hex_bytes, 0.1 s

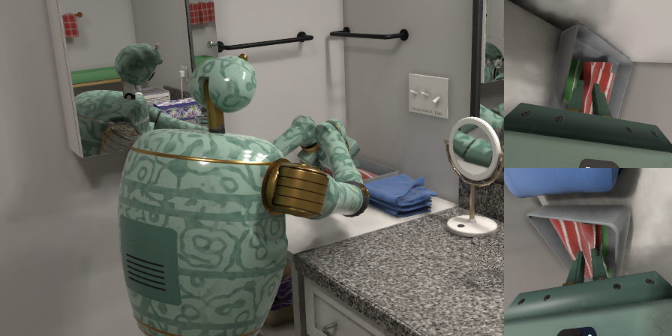R 266 589 1895, 34 75 56, -70 60 -38, 14. L 195 597 2023, 32 75 58, 69 -60 39, 17. Base. Camera 1508, -2 28 96, 100 7 0

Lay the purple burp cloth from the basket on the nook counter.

7F47FB7D7800800800DFD80580B7E1800800800D96800800800
